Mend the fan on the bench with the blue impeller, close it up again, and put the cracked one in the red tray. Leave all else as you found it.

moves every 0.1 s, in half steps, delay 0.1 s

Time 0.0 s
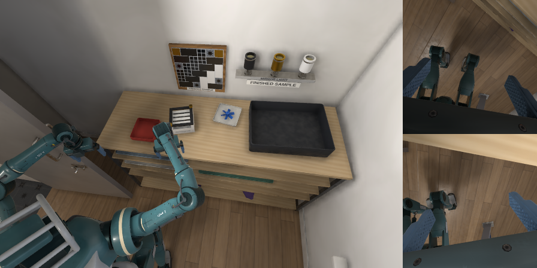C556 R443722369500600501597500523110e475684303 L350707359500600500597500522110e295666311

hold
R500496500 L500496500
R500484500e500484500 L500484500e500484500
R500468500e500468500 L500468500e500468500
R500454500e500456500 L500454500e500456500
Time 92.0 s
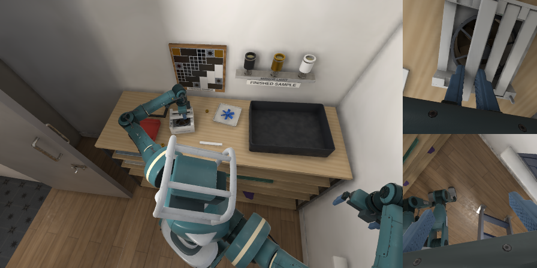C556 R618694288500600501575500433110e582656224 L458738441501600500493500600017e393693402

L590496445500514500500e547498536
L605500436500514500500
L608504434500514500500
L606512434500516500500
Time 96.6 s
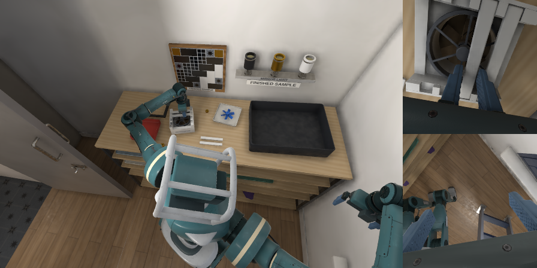C556 R619694288500600501575500433110e582656224 L455743450500600500493500600022e395694404

L500504502
L500502502
hold
hold
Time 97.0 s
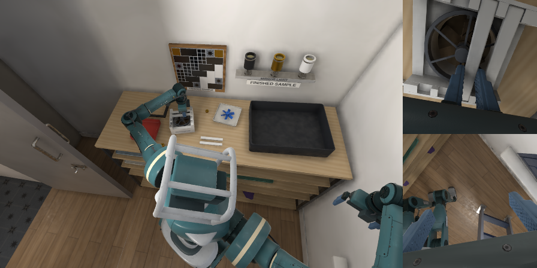C556 R619694288500600501575500433110e582656224 L455744450500600500492500600017e395694404

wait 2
L500478500
L504456499
L524448488500504498500
L549458473500508500500
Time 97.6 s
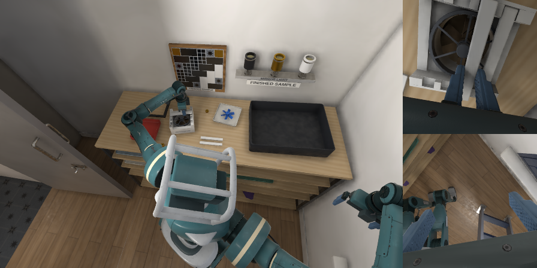C556 R618694288500600501575500433110e582656224 L455738450500600500492500600017e396694404

L580474456500512500500e536496526
L600488445500514500500e553496535
L609498438500514500500e563500536
L611506436498514500500e569506535
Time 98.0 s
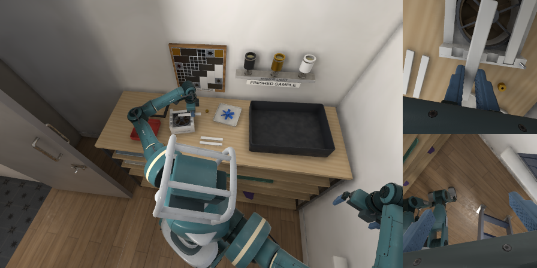C556 R619694288500600501575500433110e582656224 L472733440500600501501499600017e403693409

L609518436498516500500
L604536441500516500500
L589566449500512498500
L571588461500508498500
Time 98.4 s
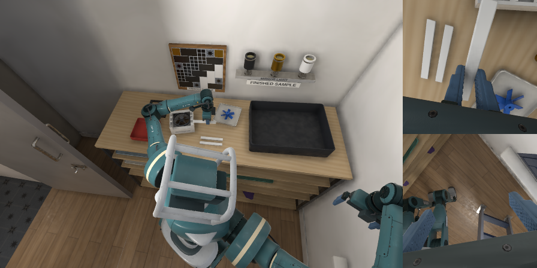C556 R619694288500600501575500433110e582656224 L494739427499600500512500599017e419695416

L544598475500506500500
L524592488500504500500
L509572495
L502546498
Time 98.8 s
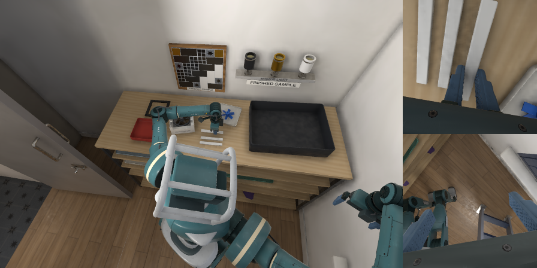C556 R619694288500600501575500433110e582656224 L503758422499600500516500599017e428702417

L498522500500500498500
hold
hold
L500502500
L500502500500500500510
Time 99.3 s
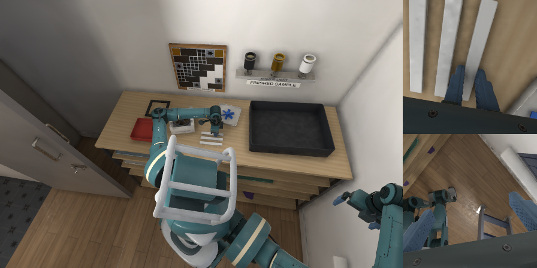C556 R619694288500600501575500433110e582656224 L503762422500600500516500599017e428705417

L500502500500500500508
hold
hold
L500496502
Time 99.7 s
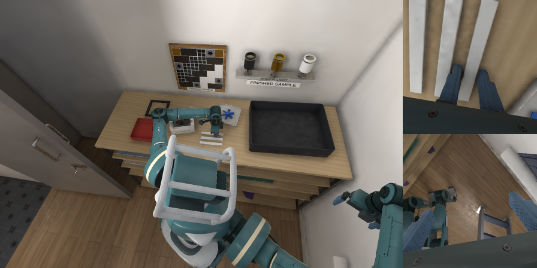C556 R619694288500600501575500433110e582656224 L503762422500600500516500599025e428705417

L498476502
L495450505
L482424513500496500500
L463410527500494500503e468462497
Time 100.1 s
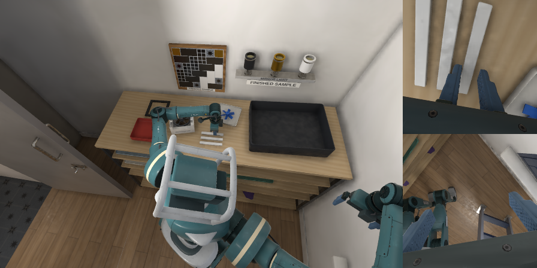C556 R619694288500600501575500433110e582656224 L502755423500600500516500599025e427703417

L439418543500492500500e447462490
L421438554498490500500e440470484
L409464563498488500500
L404482568500488500500
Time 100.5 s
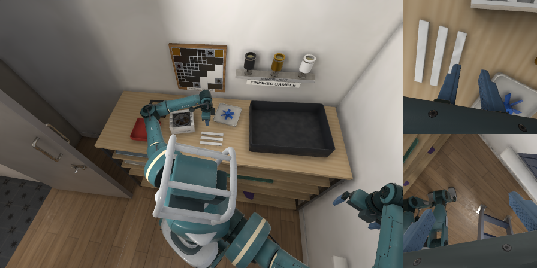C556 R619694288500600501575500433110e583656224 L489740432500600500509500600028e418696415

L402492570500486500500
L402498570500486502500
L404502570502486502500
L409506567502488500500
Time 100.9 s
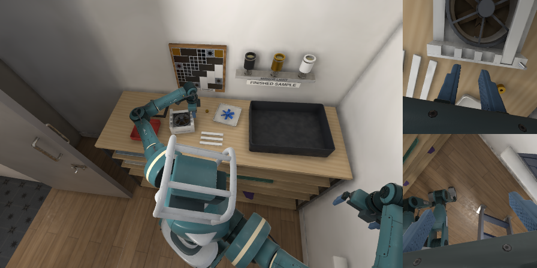C556 R619694288500600501575500433110e582656224 L469738447500600500499500600028e405694410

L425510553500490500500
L445512538500492500500
L473508520
hold
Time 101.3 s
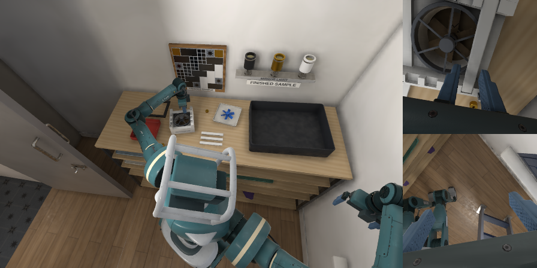C556 R619694288500600501575500433110e582656224 L455740457501600500492500600028e399694406

L500500500
hold
L500502500
L500510500
L500518500
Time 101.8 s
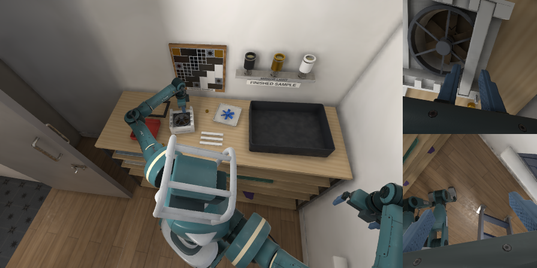C556 R619694288500600501575500433110e582656224 L454741457501600500492500600028e399694406

L500518500
L500510500500500502472
hold
L502502500
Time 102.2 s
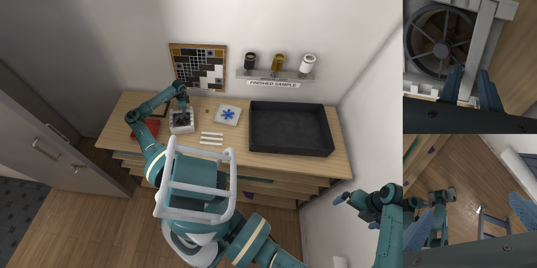C556 R619694288500600501575500433110e582656224 L454744457500600500493500600020e399695406

hold
hold
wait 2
L500478500
L504456499
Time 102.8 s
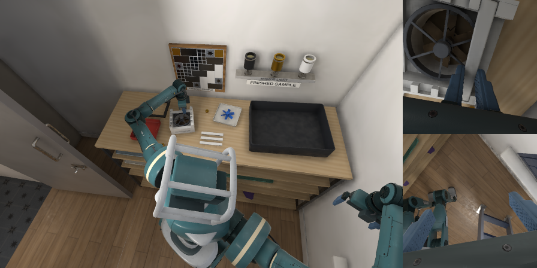C556 R619694288500600501575500433110e582656224 L454744457500600500492500600017e399695406

L524448488500504498500
L551460474500508500500
L581474458500510500500e535494522
L603488447500512500500e548496528
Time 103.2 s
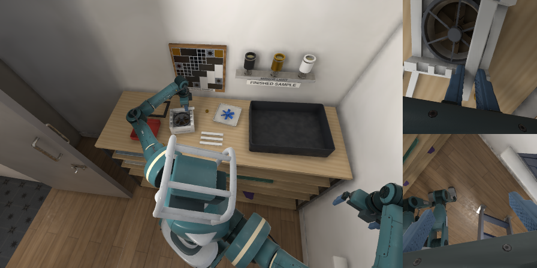C556 R618694288500600501575500433110e582656224 L461734454500600500496500600017e401694408

L615498441500516500500e558502529
L615506439500516500500e568504531
L613518441498516500500
L608534446498514500500
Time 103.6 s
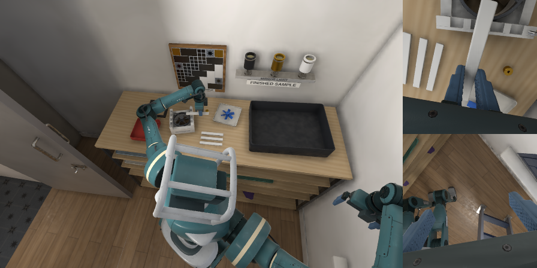C556 R619694288500600501575500433110e582656224 L484734441500600501507499600017e413693414

L592564454500512500500
L575588461500510498500
L546598475500506498500
L524594488
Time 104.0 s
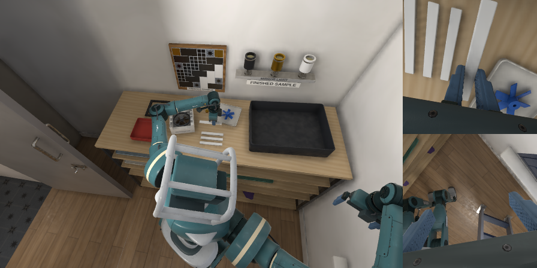C556 R619694288500600501575500433110e582656224 L502748432500600500515500599017e428698418

L509572495500502500500
L502548498
L500522500
hold
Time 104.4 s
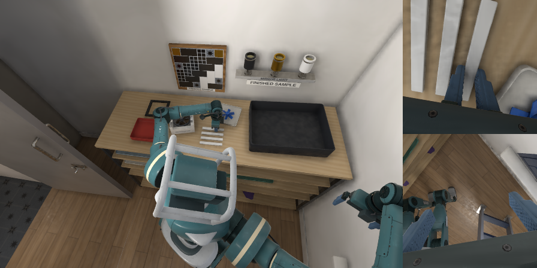C556 R619694288500600501575500433110e582656224 L504762431500600500516500599017e430704417

hold
L500502500500500500510
L500502500500500500508
hold
hold
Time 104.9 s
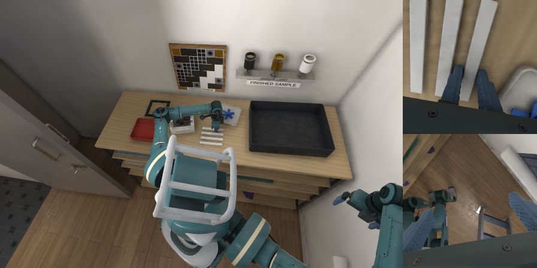C556 R619694288500600501575500433110e582656224 L504762431500600500516500599025e430704417

L500496502
L498478502
L493454503500502498500
L481426505500508498500
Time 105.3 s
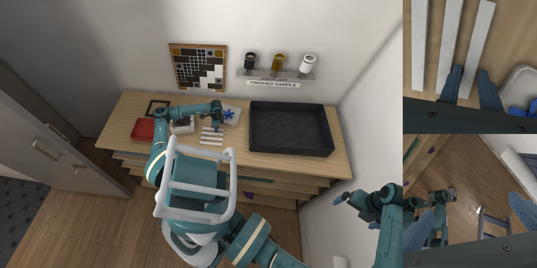C556 R619694288500600501575500433110e582656224 L504759431500600500516500599025e430704417

L460414510500514500510
L435420516500524500500
L413440523500532502500
L399462527500538502500
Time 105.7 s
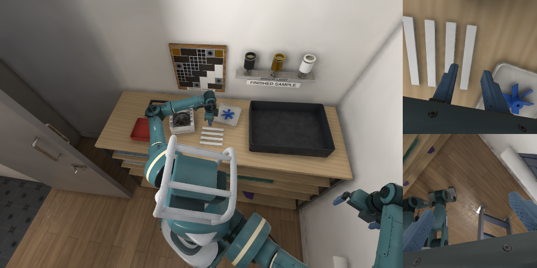C556 R619694288500600501575500433110e582656224 L494743434501600501529499596035e423698417

L390478527498540502500
L388492529498542500500
L388498529500542500500
L390504527500542500500
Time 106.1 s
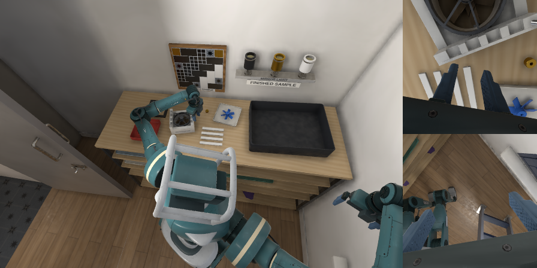C556 R619694288500600501575500433110e582656224 L472739440501600500555500583035e405695410

L397504526500540502500
L416508521500532502500
L441510517500522500500
L468508509500512500500
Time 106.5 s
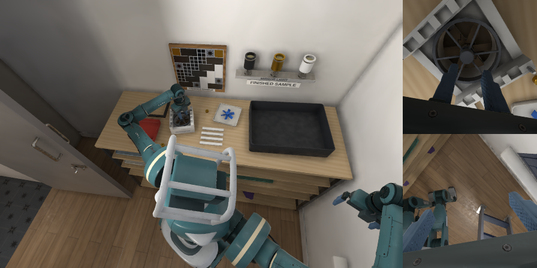C556 R618694288500600501575500433110e582656224 L452740445500600500574500567035e392693401

L490504502
hold
hold
L500512500
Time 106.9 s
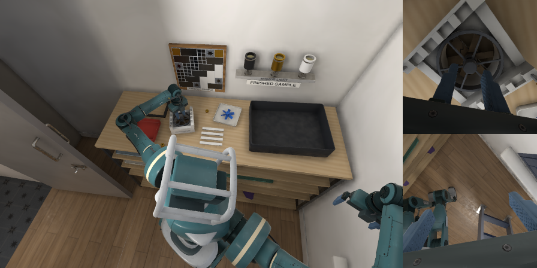C556 R619694288500600501575500433110e582656224 L450741446500600500576500564035e390692399

L500522500
L500526500
L500524500
L500518500
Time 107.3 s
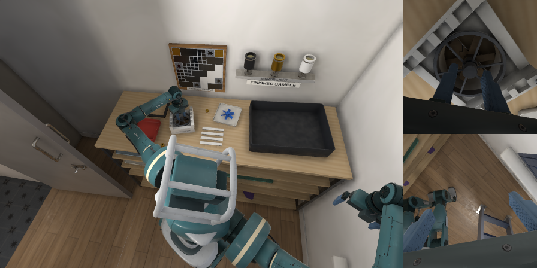C556 R619694288500600501575500433110e582656224 L450745446500600500576500564035e390693399

L500508500500500500465
L500502502
L500502500
L500502500
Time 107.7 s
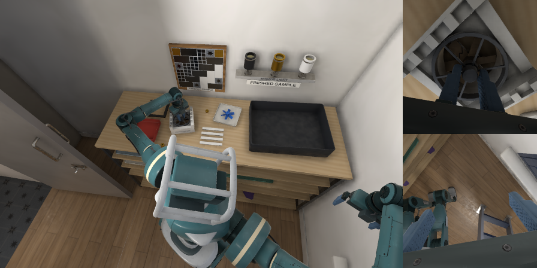C556 R619694288500600501575500433110e582656224 L450747446500600500576500564022e390693399

hold
hold
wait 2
L500478500
L500454500
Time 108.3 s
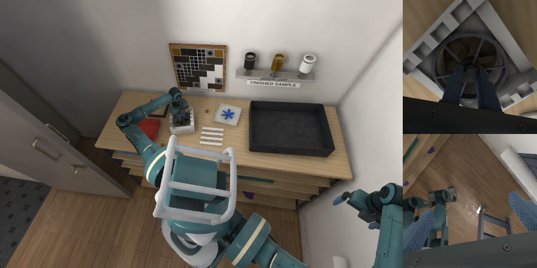C556 R619694288500600501575500433110e582656224 L450747446500600500576500564020e390693399

L502428500
L502418498
L502432488500506500500
L500460474500514500500
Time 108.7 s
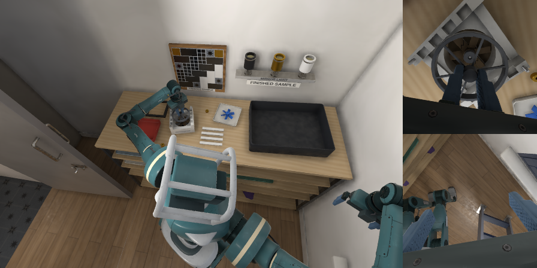C556 R619694288500600501575500433110e582656224 L450732445500600500577499564020e391692400

L501484441500528500500
L503494413500542500500
L505500393500552502500
L504508385498556502500
